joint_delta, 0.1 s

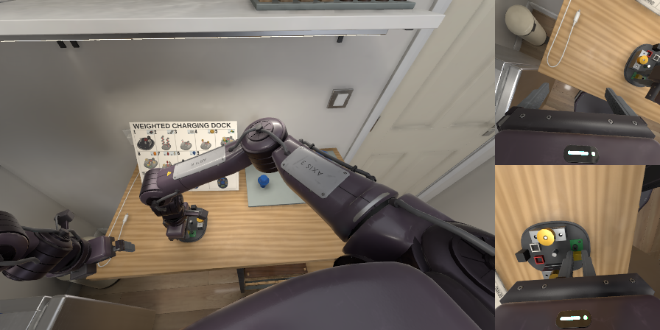R joints 83 -5 -113 71 -66 1 97, 446 72 29, -1 0 -100, -94 34 1, 15. L joints 115 67 -132 127 -61 -15 145, 412 270 135, 24 0 -97, 0 -100 0, 110. Torso joints 870. Base. Camera 127 -28 679, 61 -27 -75, -40 -92 0

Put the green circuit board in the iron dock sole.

R500499499500498500498485 L500499501500499501501500 B500500500
